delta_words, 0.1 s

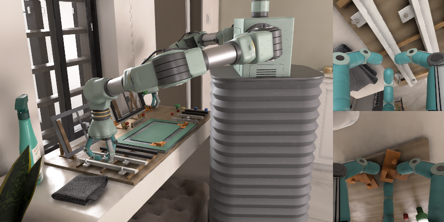R -103 486 1728, 0 100 0, 97 0 24, 33, tips 0 -25 133, 21 12 132, -21 12 132. L -221 454 972, 0 100 0, 43 0 90, 23, tips 0 20 133, 17 -10 132, -17 -10 132. Base. Camera 504, -1 28 96, 100 3 0

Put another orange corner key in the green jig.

R down 2 tipaway 0 open 1t500500500i500500500m500500500 L open 1i500500500m500500500 B500500500
